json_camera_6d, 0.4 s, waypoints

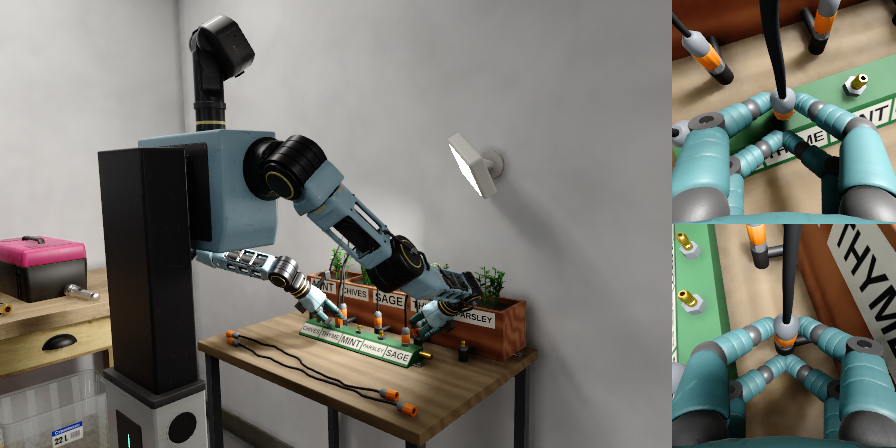R 233 291 1360, -37 60 71, 85 -10 52, 13, tips 19 -13 129, 19 17 131, -19 6 128, -19 -4 127. L -8 279 1454, 62 67 41, 45 12 -88, 13, tips 19 14 130, 19 -16 132, -19 -6 128, -19 4 128. Base. Camera 1305, -2 -99 -11
{"right": {"position": [0.233, 0.291, 1.360], "rotation": [-0.384, -0.794, 0.471, 0.847, -0.100, 0.523], "gripper": 0.013, "thumb": [0.019, -0.013, 0.129], "index": [0.019, 0.017, 0.131], "middle": [-0.019, 0.006, 0.128], "ring": [-0.019, -0.004, 0.127]}, "left": {"position": [-0.008, 0.279, 1.454], "rotation": [0.640, -0.734, 0.228, 0.452, 0.120, -0.884], "gripper": 0.013, "thumb": [0.019, 0.014, 0.130], "index": [0.019, -0.016, 0.132], "middle": [-0.019, -0.006, 0.128], "ring": [-0.019, 0.004, 0.128]}, "base": [0.000, 0.000, 0.000]}

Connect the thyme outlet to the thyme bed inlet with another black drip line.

{"right": {"position": [0.233, 0.290, 1.360], "rotation": [-0.383, -0.794, 0.473, 0.847, -0.098, 0.523], "gripper": 0.014, "thumb": [0.019, -0.015, 0.130], "index": [0.019, 0.019, 0.131], "middle": [-0.019, 0.008, 0.128], "ring": [-0.019, -0.006, 0.127]}, "left": {"position": [-0.007, 0.278, 1.455], "rotation": [0.641, -0.733, 0.229, 0.452, 0.118, -0.884], "gripper": 0.014, "thumb": [0.019, 0.016, 0.130], "index": [0.019, -0.018, 0.132], "middle": [-0.019, -0.008, 0.128], "ring": [-0.019, 0.006, 0.128]}, "base": [0.000, 0.000, 0.000]}
